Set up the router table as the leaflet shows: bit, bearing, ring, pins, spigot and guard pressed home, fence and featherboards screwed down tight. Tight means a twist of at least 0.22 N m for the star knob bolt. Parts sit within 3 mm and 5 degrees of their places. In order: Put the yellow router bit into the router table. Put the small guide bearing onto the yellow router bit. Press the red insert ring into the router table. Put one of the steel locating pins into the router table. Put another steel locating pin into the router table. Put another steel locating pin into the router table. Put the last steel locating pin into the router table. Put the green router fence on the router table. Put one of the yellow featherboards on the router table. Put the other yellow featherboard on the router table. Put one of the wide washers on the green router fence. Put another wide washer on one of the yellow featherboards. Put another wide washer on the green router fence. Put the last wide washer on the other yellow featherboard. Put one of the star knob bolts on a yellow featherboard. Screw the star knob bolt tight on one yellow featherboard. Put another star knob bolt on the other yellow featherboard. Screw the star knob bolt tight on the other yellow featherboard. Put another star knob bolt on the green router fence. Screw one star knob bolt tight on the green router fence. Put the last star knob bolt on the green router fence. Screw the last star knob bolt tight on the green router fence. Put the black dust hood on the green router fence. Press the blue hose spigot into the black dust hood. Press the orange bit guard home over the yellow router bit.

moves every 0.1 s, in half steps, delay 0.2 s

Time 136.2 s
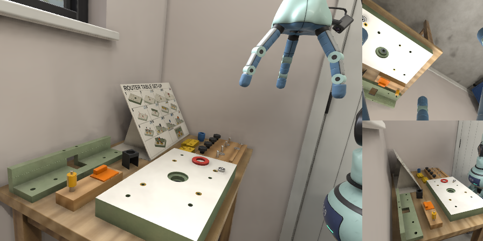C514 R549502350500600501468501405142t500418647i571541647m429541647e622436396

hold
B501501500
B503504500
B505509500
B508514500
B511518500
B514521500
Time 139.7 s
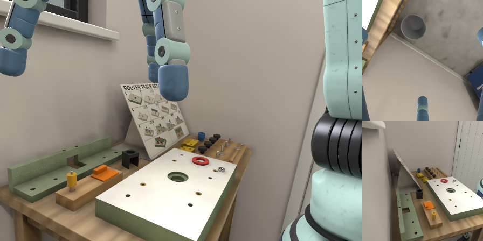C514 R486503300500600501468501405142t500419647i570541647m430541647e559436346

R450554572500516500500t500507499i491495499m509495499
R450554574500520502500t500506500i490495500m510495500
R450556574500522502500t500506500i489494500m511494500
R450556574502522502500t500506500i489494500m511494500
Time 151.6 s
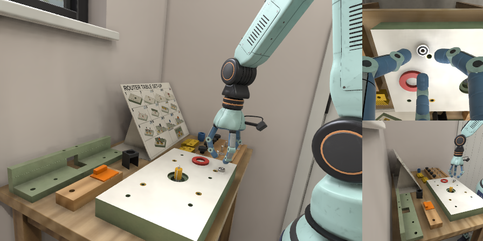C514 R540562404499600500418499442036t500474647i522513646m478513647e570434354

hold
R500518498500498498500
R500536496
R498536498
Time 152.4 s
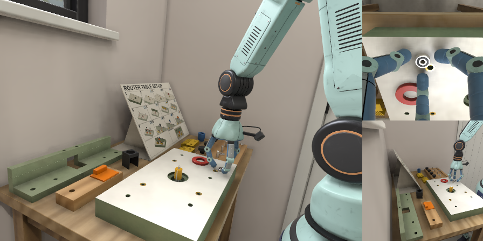C514 R540569403500600500419500441035t500474647i522513646m478513647e565436360

R500500500
Rt500506500i496497500m505497500
hold
Rt500506500m505497500
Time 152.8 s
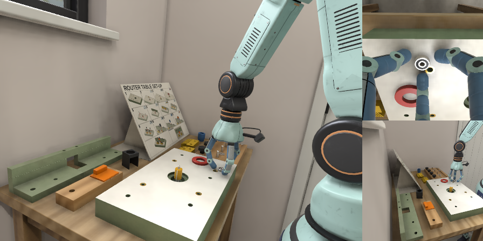C514 R540570403500600500419500442035t500475647i522513646m478513647e565436360

Rt500506500i496498500m505497500
Rt500506500i496498500m505497500
Rt500506500i496498500m505497500
Rt500501499i496498500m501499499
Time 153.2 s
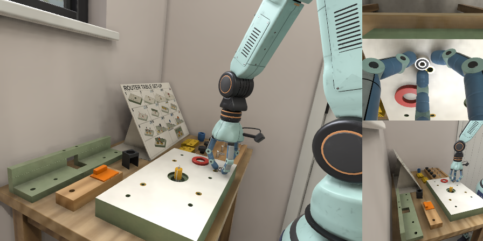C514 R540570403500600500419500442022t500483647i518510646m484509647e565436360

Ri496498500
Rt500503498i499499499m503498498
Rt500511496i491495495m513493494
Rt500517493i485491491m520489490
Ri484491490m519489489
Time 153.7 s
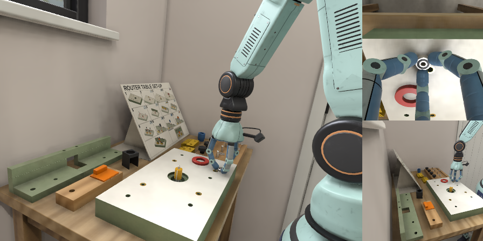C514 R540570403500600500419500442018t500484647i514508647m484509647e565436360

R500498500t500510495i489494494m513491493
R498490498t500502499i495498498m505497497
R492476497t500503499i494498498m506496497
R473464486t500504498i493497497m507496496
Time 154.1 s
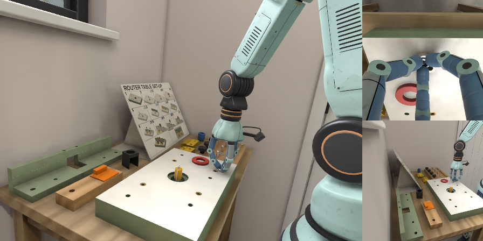C514 R540569403500600500419500442007t500491645i512506645m490506645e565436360

R450458476t500505498i492497496m508495496
R431464467t500506497i491496495m510495495
R421472464t500507496i490496494m511494494
R417480462t500508496i489495494m512494493
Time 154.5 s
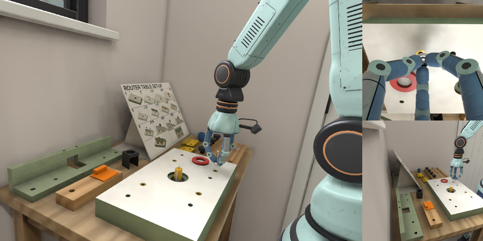C514 R534562400500600500419501442007t500491645i512506645m490506645e569434354

R417484460t500509495i488494493m513493492
R427490464i487494492m514492491
R438494471t500510494i486493491
R458502481t500511494i485493491m516491490
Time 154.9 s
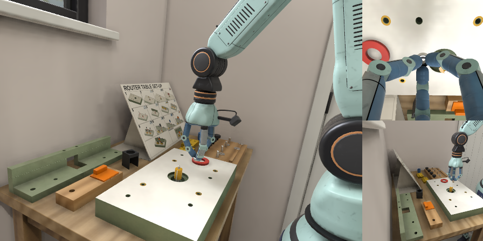C514 R517557392501600501419501442007t500491645i512506645m490506645e567435355

R477508490t500512493i484492490m517491489
Rt500513492i483492489m518490488
R498502500i482491488m519489487
Rt500514491i481491487m519489486
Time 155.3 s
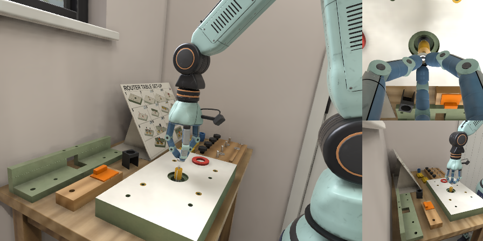C514 R507557388501600500419501442007t500490645i512505645m490506646e563436357

Rt500515491i480490487m520488486
R500502500i479490486m521488485
R500504500
R500508500
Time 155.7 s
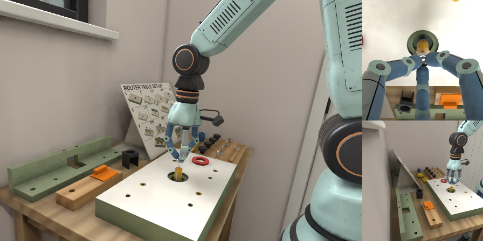C514 R506557388500600500419500442007t500490645i512505645m490506645e563436357

R498512502
R498512502
R498510502
R500510500
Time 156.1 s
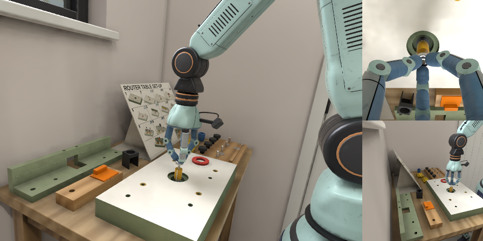C514 R506559388500600500419500442007t500490645i512505645m490506645e561436358

R500508500t500514492i481491488m519489487
R500506500t500510494i486493491m514492490
R500508500t500512493i483492490m517490489
R500510500t500514492i481491488m519489487
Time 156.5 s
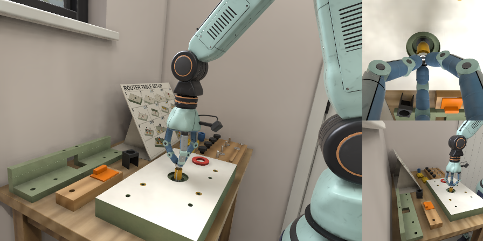C514 R506561388500600500419500442007t500490645i513505645m490506645e560437358

R500508500t500510494i486494491m514492490
R500508500
R500508500t500511494i484493491m516491490
R500512500t500513493i482491489m518489488
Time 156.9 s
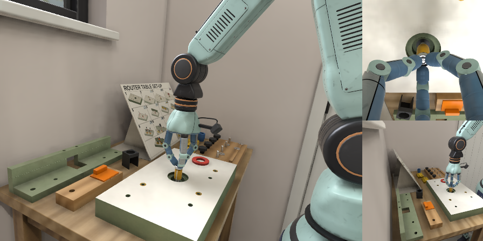C514 R506563388500600500419500442007t500491645i513506645m490506645e559437359

R500514500t500515492i480490487m520488486
R500518500t500515491i479489486m521488485
R500520500
R498500500
hold
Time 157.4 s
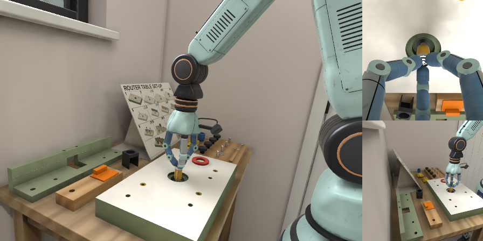C514 R506563388500600500419500442007t500491645i513506645m490506645e559437359

hold
hold
hold
hold
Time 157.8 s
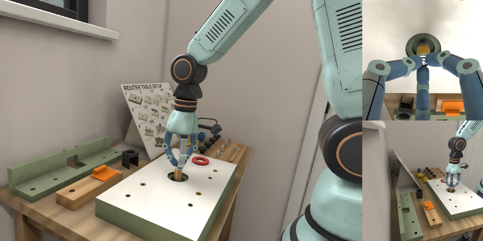C514 R506563388501600500419501442007t500491645i513506645m490506645e558437359

R500498500
R502494500t500508495i485493491m514491490
R504480506t500491500i502503498m497501498
R509466515t500478502i516511501m481510501
R527462540i523514504m475514504
R545470567t500480502
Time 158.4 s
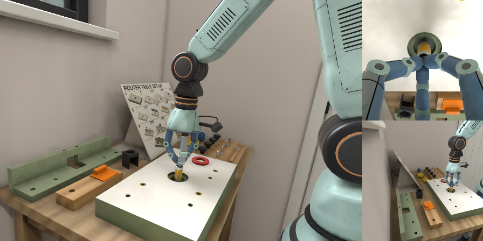C514 R507560389500600500419500442005t500489644i510505642m492504643e560437359

R553484582m490506501
R555498584t500494500
R552510578
R545520567
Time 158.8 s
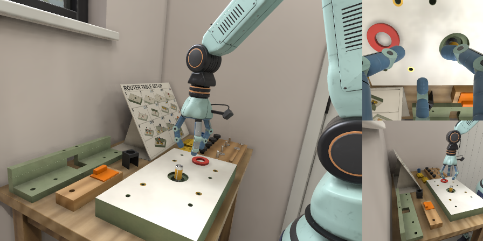C514 R516555404500600499419499442056t500464647i531518647m469518647e564436358

R530526544
R514526521
R505518508
R502506502502502500500
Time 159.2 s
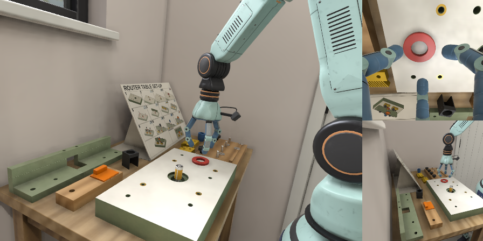C514 R525559416500600499419499442058t500463647i532518647m468518647e562437363

hold
hold
R498514500
R498526500
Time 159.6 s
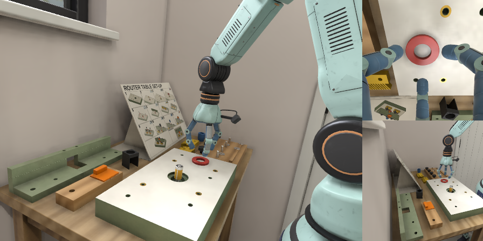C514 R525561416500600500418500442058t500463647i532518647m468518647e561438365

R498532500
R498532502
R500526500
R500516500
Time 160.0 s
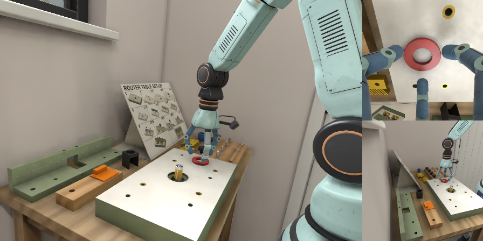C514 R525566416500600500418500442058t500463647i532518647m468518647e558439367

R500508500
hold
hold
hold
